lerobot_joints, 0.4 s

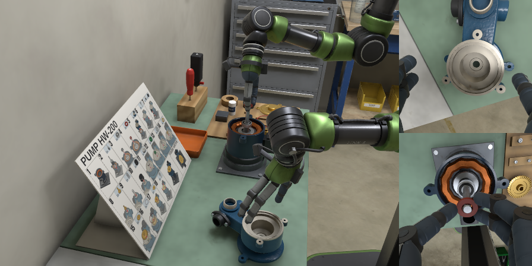R joints 1 4 105 37 -94 116, 502 -164 206, -2 -1 -100, -33 -94 2, 19, tips 0 -18 145, 12 18 147, -12 17 147. L joints 3 9 86 25 -110 37, 532 195 124, 29 -2 -96, -76 -62 -22, 116, tips 0 67 146, 12 -66 147, -12 -66 147. Torso joints 797. Base. Camera 755 869 740, -9 -85 -52, -100 9 2
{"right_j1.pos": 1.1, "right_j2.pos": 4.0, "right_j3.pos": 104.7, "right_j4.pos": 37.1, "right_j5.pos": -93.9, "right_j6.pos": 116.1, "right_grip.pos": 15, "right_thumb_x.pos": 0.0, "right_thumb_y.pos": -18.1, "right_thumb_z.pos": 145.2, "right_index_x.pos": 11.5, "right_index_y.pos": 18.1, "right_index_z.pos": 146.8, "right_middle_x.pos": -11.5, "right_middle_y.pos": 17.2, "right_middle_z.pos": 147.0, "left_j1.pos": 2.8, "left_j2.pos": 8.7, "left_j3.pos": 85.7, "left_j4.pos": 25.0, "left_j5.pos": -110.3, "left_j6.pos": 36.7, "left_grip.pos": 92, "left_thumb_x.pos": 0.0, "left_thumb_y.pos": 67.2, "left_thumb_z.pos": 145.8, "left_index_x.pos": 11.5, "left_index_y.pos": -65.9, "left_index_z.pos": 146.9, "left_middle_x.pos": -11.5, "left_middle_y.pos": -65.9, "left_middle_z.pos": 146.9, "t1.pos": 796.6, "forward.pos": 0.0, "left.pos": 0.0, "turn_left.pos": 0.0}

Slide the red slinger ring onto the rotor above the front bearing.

{"right_j1.pos": 1.2, "right_j2.pos": 3.6, "right_j3.pos": 103.7, "right_j4.pos": 37.1, "right_j5.pos": -92.8, "right_j6.pos": 115.2, "right_grip.pos": 3, "right_thumb_x.pos": 0.0, "right_thumb_y.pos": -15.8, "right_thumb_z.pos": 145.1, "right_index_x.pos": 11.5, "right_index_y.pos": 16.1, "right_index_z.pos": 146.0, "right_middle_x.pos": -11.5, "right_middle_y.pos": 15.3, "right_middle_z.pos": 146.3, "left_j1.pos": 2.8, "left_j2.pos": 8.7, "left_j3.pos": 85.7, "left_j4.pos": 25.0, "left_j5.pos": -110.3, "left_j6.pos": 36.7, "left_grip.pos": 92, "left_thumb_x.pos": 0.0, "left_thumb_y.pos": 67.4, "left_thumb_z.pos": 145.7, "left_index_x.pos": 11.5, "left_index_y.pos": -66.1, "left_index_z.pos": 147.1, "left_middle_x.pos": -11.5, "left_middle_y.pos": -66.1, "left_middle_z.pos": 147.1, "t1.pos": 796.6, "forward.pos": 0.2, "left.pos": 0.0, "turn_left.pos": 0.0}
